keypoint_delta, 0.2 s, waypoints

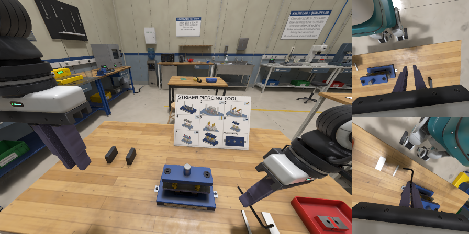R 190 351 157, -33 94 3, -91 -31 -28, 5. L -220 219 174, 0 100 0, -100 0 9, 20. Base. Camera 499, 0 51 86, 100 0 0

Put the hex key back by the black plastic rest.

R506510495515502502528510493 L501500500498500500498500500 B500500500
